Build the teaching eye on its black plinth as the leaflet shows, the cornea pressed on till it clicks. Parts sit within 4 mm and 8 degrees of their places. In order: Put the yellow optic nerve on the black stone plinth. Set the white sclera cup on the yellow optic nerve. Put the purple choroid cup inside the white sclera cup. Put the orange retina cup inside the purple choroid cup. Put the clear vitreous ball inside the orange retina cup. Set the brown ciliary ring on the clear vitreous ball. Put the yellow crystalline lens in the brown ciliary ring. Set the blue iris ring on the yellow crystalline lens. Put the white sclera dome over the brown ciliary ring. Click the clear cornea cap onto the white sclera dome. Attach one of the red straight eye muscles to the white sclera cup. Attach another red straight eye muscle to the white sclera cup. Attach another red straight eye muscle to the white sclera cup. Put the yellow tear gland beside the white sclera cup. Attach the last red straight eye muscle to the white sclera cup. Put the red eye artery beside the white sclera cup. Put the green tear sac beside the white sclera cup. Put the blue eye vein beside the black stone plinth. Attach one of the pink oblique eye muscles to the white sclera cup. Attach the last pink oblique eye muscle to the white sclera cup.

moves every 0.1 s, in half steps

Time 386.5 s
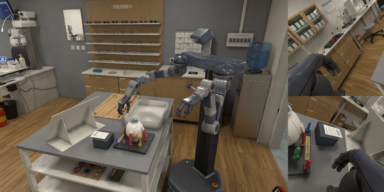C522 R458679600502600493423497437040t515519624i524574625m506574625r490540566l479539560e516628685 L552631491467592479573539556039t515480624i524426625m506427625r490460566l478461559e607668521

R516506599502490498500
R516508595502490498500
R515506589500492500500
R512504570500494500500e539496536
R509502546500494498500e523494522
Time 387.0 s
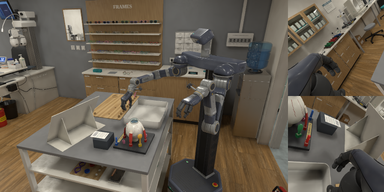C522 R462680622503600494428498431040t515519624i524574625m506574625r490540566l479539560e531629700 L552631491467592479573539556039t515480624i524426625m506427625r490460566l478461559e607668521

R505500523
R501500506502500500500
hold
hold
hold
hold
